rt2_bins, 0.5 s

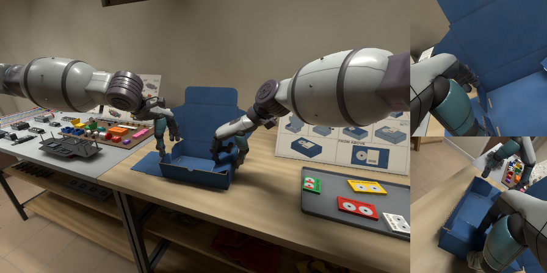R 645 -99 917, -2 5 -100, -6 100 5, 24, tips 23 29 152, 22 92 154, 9 54 87. L 636 121 952, 3 -11 -99, -99 -15 -1, 92, tips 21 -2 154, 30 -114 155, 6 -114 155. Base. Camera 116 -264 1279, 82 38 -43, 40 -92 -4

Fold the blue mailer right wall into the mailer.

0 128 128 128 128 128 128 206 128 128 129 128 128 128 128 128 128 128 131 122 128 128 130 55 129 128 128 127 128 128 129 128 128 128 128 128
